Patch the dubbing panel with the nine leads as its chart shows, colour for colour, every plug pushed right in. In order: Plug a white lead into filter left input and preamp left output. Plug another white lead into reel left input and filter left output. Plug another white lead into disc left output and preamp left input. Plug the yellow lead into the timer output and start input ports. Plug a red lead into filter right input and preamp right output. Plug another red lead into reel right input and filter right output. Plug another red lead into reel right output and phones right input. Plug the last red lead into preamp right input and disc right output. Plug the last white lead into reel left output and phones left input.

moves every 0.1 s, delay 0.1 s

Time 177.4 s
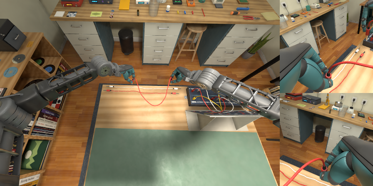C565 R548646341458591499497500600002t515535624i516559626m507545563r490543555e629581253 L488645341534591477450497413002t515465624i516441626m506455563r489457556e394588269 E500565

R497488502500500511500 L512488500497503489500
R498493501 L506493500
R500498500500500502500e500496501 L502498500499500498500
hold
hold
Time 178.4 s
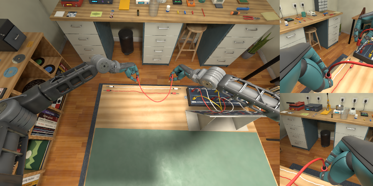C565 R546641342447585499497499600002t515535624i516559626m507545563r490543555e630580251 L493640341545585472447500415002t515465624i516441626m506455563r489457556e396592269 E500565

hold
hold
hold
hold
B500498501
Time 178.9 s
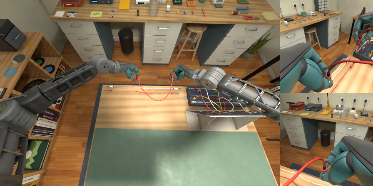C565 R546642342447585499497499600002t515535624i516559626m507545563r490543555e630580251 L493641340545585472447500415002t515465624i516441626m506455563r489457556e396592269 E500565

B500492502
B500485504
B499476506
B499468509
R501500499 B499461511
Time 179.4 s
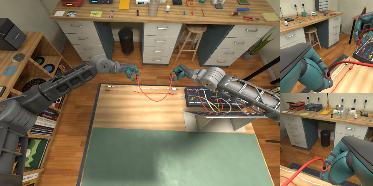C565 R546642342447585499497499600002t515535624i516559626m507545563r490543555e629580251 L493641340545585472447500415002t515465624i516441626m506455563r489457556e394592269 E500565

B498455513
B497449514
B496443516
B495438517
Rt503509498 B494435518
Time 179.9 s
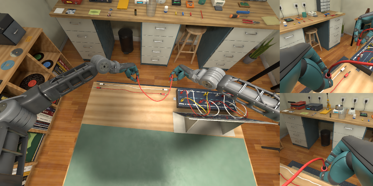C565 R546642342447585499497499600002t515535624i516559626m507545563r490543555e627580250 L493641340545585472447500415002t515465624i516441626m506455563r489457556e393592270 E500565

B493432519
B492430520
B491429520
B490429520
B488431520
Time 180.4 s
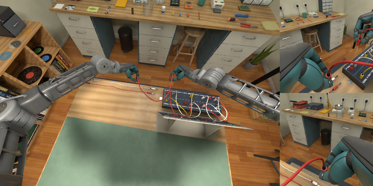C565 R546642342447585499497500600002t516535625i516559626m507545563r490543555e627580251 L493641340545585472447500415002t515465624i516441626m506455563r489457556e392592270 E500565

B487433519
B488436518
B488439518
B487444516
Lt502491497i501508497 B488449515
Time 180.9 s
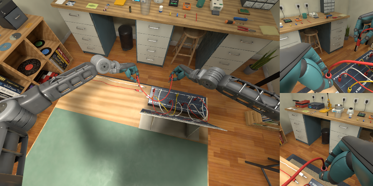C565 R546641342447585499497499600002t516535625i516559626m507545563r490543555e628580251 L493640340545585472447500415002t515465624i516441626m506455563r489457556e393592270 E500565

B489456513
B490462511
Rt501510497 B492469509
B493477507
B495485504
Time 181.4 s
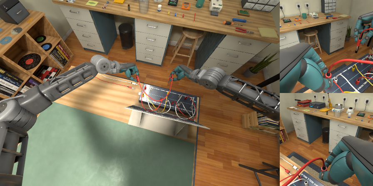C565 R546641342447585499497499600002t516535625i516559626m507545563r490543555e629580251 L493641340545585472447500415002t515465624i516440625m506455563r489457556e394592270 E500565

B498492502
hold
hold
hold
hold
